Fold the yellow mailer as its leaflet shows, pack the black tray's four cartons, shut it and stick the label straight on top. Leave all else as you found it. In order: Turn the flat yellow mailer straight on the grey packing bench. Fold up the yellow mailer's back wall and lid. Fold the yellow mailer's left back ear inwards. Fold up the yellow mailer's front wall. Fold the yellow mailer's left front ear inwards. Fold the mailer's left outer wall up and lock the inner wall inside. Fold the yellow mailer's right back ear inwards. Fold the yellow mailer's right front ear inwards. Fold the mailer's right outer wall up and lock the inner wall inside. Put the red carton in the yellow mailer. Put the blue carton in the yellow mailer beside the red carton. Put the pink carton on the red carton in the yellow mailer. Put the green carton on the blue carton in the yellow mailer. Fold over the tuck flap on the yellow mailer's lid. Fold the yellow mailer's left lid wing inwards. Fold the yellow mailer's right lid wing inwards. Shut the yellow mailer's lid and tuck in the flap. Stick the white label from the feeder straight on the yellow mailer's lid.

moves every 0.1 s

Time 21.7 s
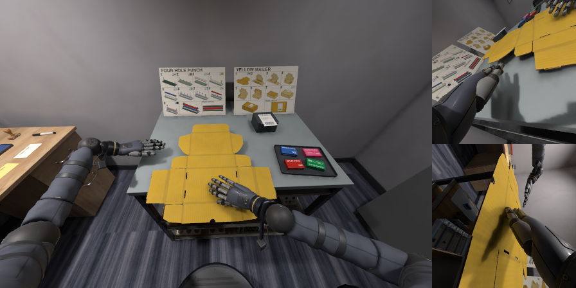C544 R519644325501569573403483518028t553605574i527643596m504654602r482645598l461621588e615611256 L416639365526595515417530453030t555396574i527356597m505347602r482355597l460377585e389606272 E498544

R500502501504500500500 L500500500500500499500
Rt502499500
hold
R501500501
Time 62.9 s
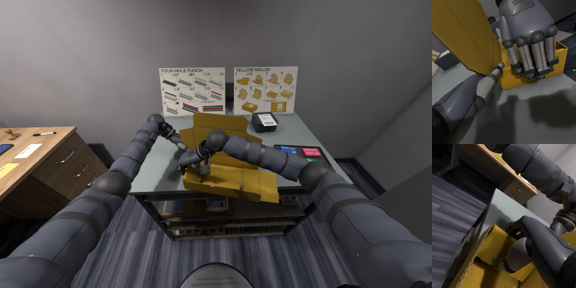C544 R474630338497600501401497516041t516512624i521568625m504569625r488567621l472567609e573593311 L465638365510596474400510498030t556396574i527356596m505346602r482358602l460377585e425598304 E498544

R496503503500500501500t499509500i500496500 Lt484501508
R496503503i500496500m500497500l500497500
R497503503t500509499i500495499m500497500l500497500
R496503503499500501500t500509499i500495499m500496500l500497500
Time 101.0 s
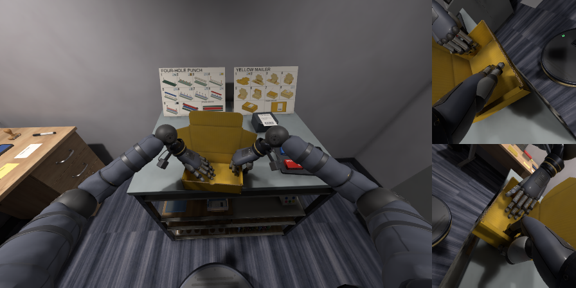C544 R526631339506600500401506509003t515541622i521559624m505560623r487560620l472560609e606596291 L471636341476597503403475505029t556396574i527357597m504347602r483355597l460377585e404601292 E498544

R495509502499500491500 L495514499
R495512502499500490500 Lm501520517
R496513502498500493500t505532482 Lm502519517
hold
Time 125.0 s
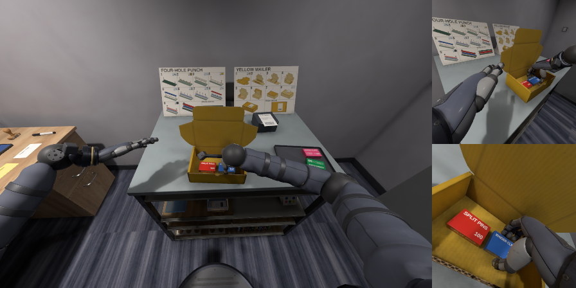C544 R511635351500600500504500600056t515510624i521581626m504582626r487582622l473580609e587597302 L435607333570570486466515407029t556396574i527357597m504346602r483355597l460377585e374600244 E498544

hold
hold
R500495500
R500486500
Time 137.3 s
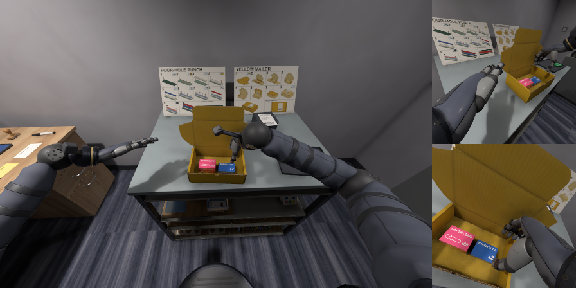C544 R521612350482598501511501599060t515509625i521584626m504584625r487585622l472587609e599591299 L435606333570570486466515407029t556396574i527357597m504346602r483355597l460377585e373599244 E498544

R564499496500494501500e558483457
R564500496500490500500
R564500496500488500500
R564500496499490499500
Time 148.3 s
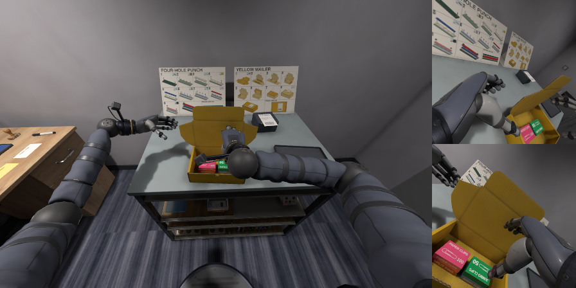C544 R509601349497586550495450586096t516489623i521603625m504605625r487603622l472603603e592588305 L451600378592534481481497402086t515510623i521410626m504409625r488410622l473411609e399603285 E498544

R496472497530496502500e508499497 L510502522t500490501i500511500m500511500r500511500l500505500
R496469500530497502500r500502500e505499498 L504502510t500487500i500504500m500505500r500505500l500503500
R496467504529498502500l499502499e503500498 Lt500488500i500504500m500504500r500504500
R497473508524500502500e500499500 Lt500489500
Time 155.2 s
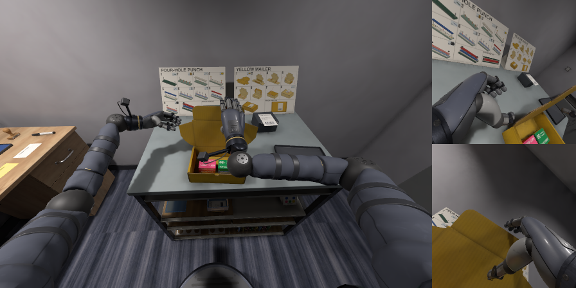C544 R508580368491542590496409542096t516488623i522606624m504606625r487607621l472605602e594585305 L454600384592534482482498402050t515485624i521421625m504421625r488420622l472418609e403601290 E498544

R499513481501500500500
R499512473503500500500
R498512472507500500500i499498501e498512495
R499521478512501501500
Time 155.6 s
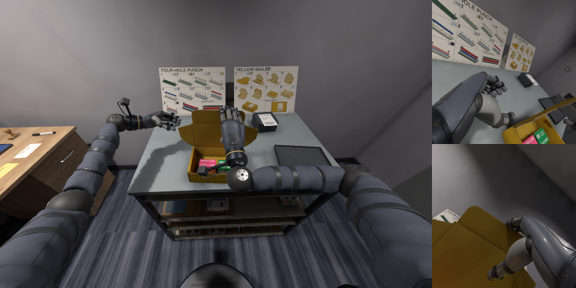C544 R507584358491537593496407537096t516488623i522611622m504607625r487608621l472605602e594590303 L454600384592535483482498402050t515485624i521421625m504421625r488420622l472418609e403601291 E498544

R498530485514500502500i499494502
R499537490i499491504m499497501
R500542494497500499500i499487506m499493502r501493503e498515492
R501539499485501498500i500484506m500491502r501490504e500508495
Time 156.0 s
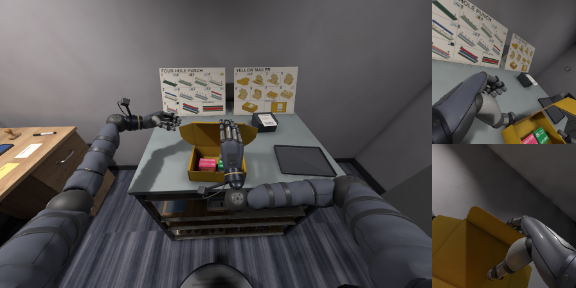C544 R507596353490524596498403524096t516488623i521611622m504610625r487610621l472605602e592598300 L454600384592535483482498402050t515485624i521421625m504421625r488420622l472418609e403601292 E498544

R501524499478501498500i500486504m500493501r501493502e503501498
R501515497477500497500r500499500
R501510497482500498500m500499500r500502499
R501500498495500499500i501500500m500502500
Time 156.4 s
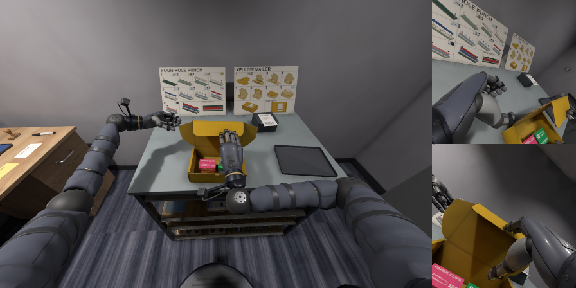C544 R507604351492551586495414551096t516488623i521598626m504603626r488605622l472605602e594598299 L454600384592535483482498402050t515485624i521421625m504421625r488420622l472418609e403601291 E498544

R500490500507500501500i500502499m500503499
R500479503515500502500i500504499m500502500e499496503
R499470505517500502500i500506498e498493506
R494471509514502501500i500507497e491494509
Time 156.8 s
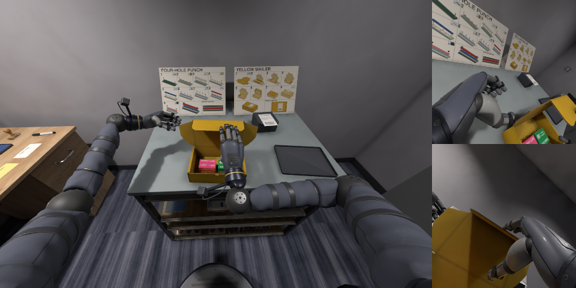C544 R507595351491536593497407535096t516488623i521600626m504606625r488606622l472605602e593596300 L454600384592534482482498402050t515485624i521421625m504421625r488420622l472418609e403601291 E498544

R489478514510504500500i500507498e482497512
R486485523507505500500e478498513
R486490528504505500500i500505499e479497512
R492498524498503500500
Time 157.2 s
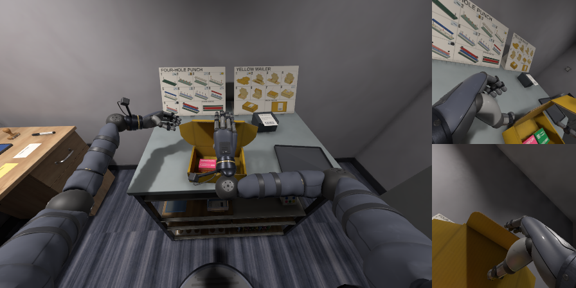C544 R502587361497525597499403525096t516488623i521605624m504606625r488606622l472605602e585595305 L454600384592534483482498402050t515485624i521421625m504421625r488420622l472418609e403601290 E498544

R498504515494501500500
R501504507
hold
R500500500499499500500
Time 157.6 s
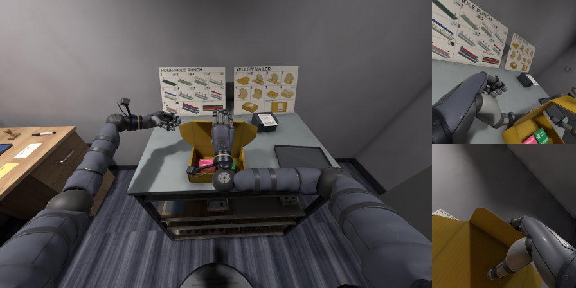C544 R501589365498530595499405530096t516488623i521606624m504606625r488606622l472605602e583595306 L454600384592535483482498402050t515485624i521421625m504421625r488420622l472418609e403601291 E498544

R500500499
R500500499500500500500
hold
R500501501501500500500
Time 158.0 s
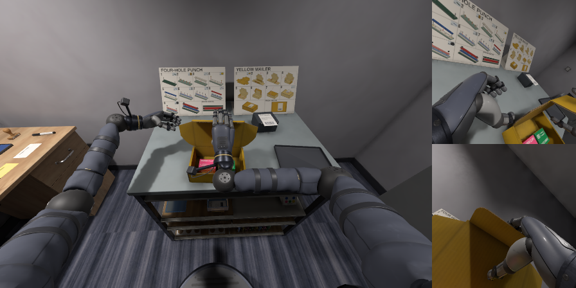C544 R501589365498531595499405531096t516488623i521606624m504606625r488606622l472605602e584595305 L454600384592535483482498402050t515485624i521421625m504421625r488420622l472418609e403601291 E498544

R500509505503500500500
R501518509505499500500
R501523509505499501500e497507497
R501523506
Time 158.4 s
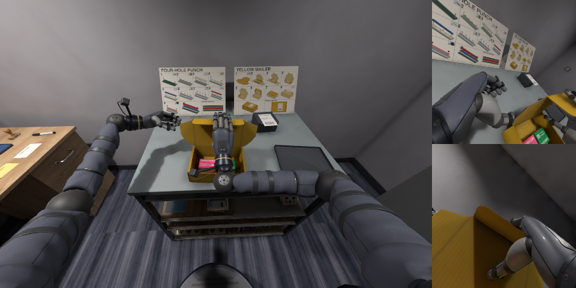C544 R502594367497526597499403526096t516488623i521606624m504606625r488606622l472605602e583597305 L454600384592535483482498402050t515485624i521421625m504421625r488420622l472418609e403601291 E498544

R500520502501500500500l500499501
R500515500
R500509500
Ri500498501l500499501
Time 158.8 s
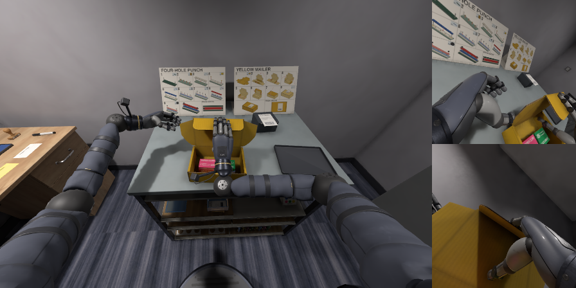C544 R501601368497523597499403523096t516488623i521608623m504609625r488608621l472605602e582599304 L454600384592535483482498402050t515485624i521421625m504421625r488420622l472418609e403601291 E498544

hold
Ri500496502m500495501r499498501
Ri500495502
Ri500494502m500494501r499497501
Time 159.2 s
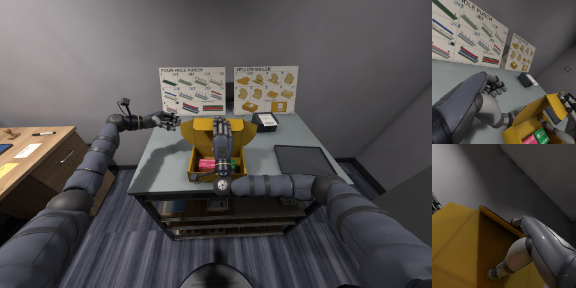C544 R501601368497523597499403523096t516488623i521609623m504610625r487608621l472603603e582600303 L454600384592535483482498402050t515485624i521421625m504421625r488420622l472418609e403601291 E498544

Rm500493501r500497501
Ri500494502l499501499
Ri500494502m501493501r500497501
Ri500494502m501493501l499502499
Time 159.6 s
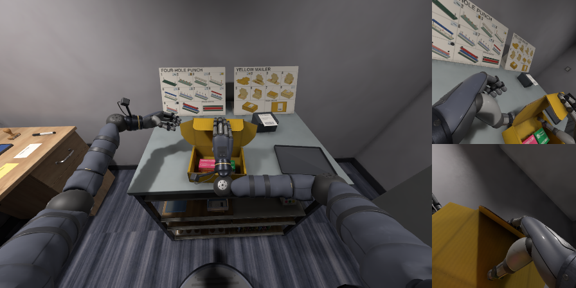C544 R501601368497523597499403523096t516488623i521608623m504609625r487608622l472602603e582600303 L454600384592535483482498402050t515485624i521421625m504421625r488420622l472418609e403601291 E498544

Ri500493502m501492501
Rl499504498 L500500503
Rr500497500l500501499 L501501508
Ri500493502m500492501 L507501511
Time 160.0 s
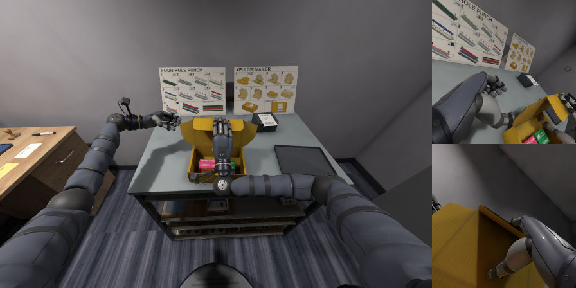C544 R501600368497523597499403523096t516488623i521607623m504608625r487607622l472605602e582600304 L454600385592534483482498402050t515485624i521421625m504421625r488420622l472418609e404600292 E498544

Rm500491502 L519503510
Ri500492502r500497501 L526504506
Ri499491502 L523502500
Ri499490503 L514500491
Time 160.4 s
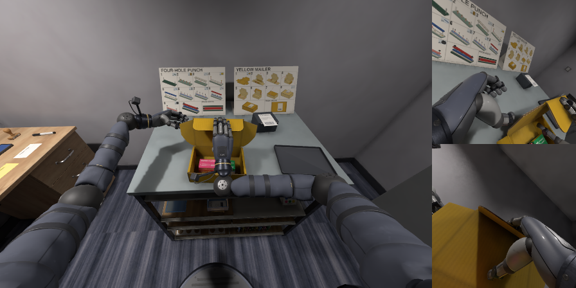C544 R501600368497523597499403523096t516488623i521606624m504607625r488606621l472602604e582599304 L463601387592535482482498402050t515485624i521421625m504421625r488420622l472418609e408601294 E498544

Ri499489503l499504498 L507499479e485511482
Ri499487503m500491501r500498501 L507498470
Ri499486503 L515498468
Rl500501500 L525498474t500505500
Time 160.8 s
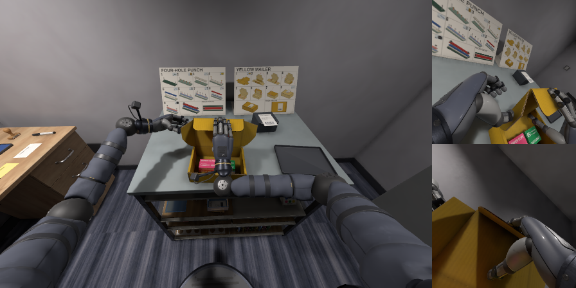C544 R501600368497522597499403522096t516488623i521604624m504606625r488606622l472605602e582599304 L467600376592535483483498402044t515480624i521421625m504421625r488420622l472418609e402606286 E498544

Ri500487503r500499500 L531500486t500507501
L534501499t501508501
Rr499500500 L533502511
L527502519
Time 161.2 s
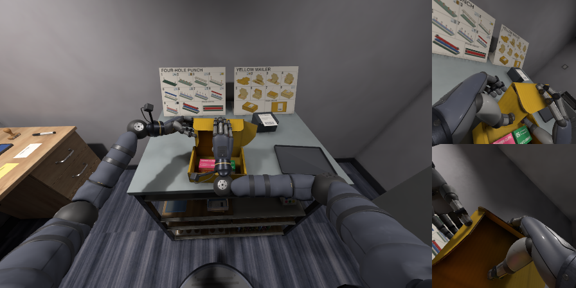C544 R501600368497522597500403522096t516488623i521604624m504606625r487606622l472605602e582599304 L480600374592534482482498402052t514488624i521421625m504421625r488420622l472418609e406608287 E498544

L518502520
Rr500501500 L510502516t502499500
Rm500493501 L504502509t503497500
Lt502495500
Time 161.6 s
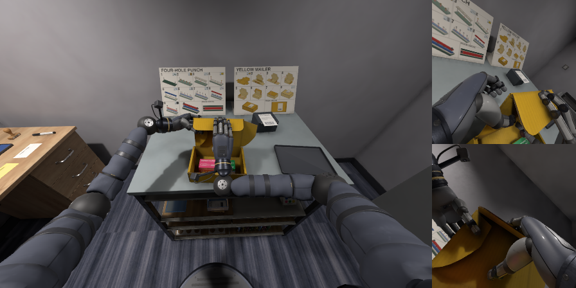C544 R501600368497523597500403523096t516488623i521604624m504606625r487607622l472605602e582599304 L485600380592534482482498402055t515491624i521421625m504421625r488420622l472418609e412607292 E498544

Rm500493501 Lt502494500
Rm500493501 L499500498t502493500
Rm500493502 L494499490t502493500
L486498483
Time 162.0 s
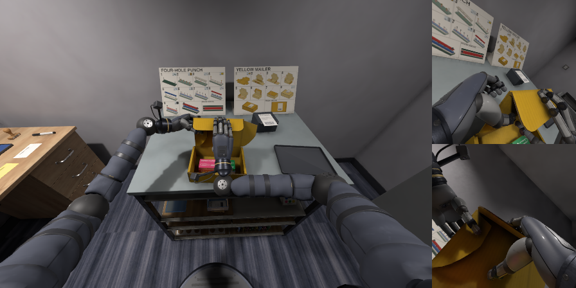C544 R501600368497523597500403523096t516488623i521605624m504606625r487607622l472605602e582599304 L484600378592534482482498402051t516487625i521421625m504421625r488420622l472418609e410607290 E498544

L474499482t501495500
L464499487
L458500496t499499500
L464501502t499502500
